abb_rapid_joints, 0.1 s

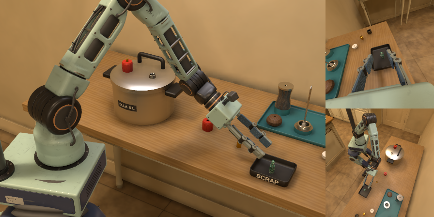R joints 34 39 -17 117 -97 38 -28, 242 -543 85, -26 -79 -55, -95 31 0, 50. Torso joints 301. Camera -884 -498 919, 82 19 -54, 22 -98 -1
MoveAbsJ [34.3,39.0,-16.8,116.6,-97.4,38.1,-28.3], vmax, fine, tool0;
g_MoveTo 49.7;
Set_torso [300.9];

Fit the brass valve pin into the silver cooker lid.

MoveAbsJ [29.4,33.9,-14.1,121.6,-95.1,40.6,-29.6], vmax, fine, tool0;
